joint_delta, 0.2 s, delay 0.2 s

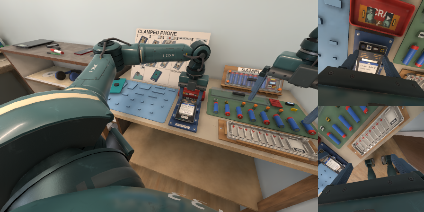R joints 111 3 -90 67 -70 99 -115, 478 38 176, 0 0 -100, 0 -100 0, 110. L joints 98 55 -96 94 -86 90 -114, 489 303 42, 1 0 -100, 47 -88 0, 68. Torso joints 242. Base. Head 48 40. Camera 85 63 380, 51 57 -64, 74 -67 0

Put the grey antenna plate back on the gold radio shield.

R500499500496500501498500 L496500499502498497502490 T499 B500500500
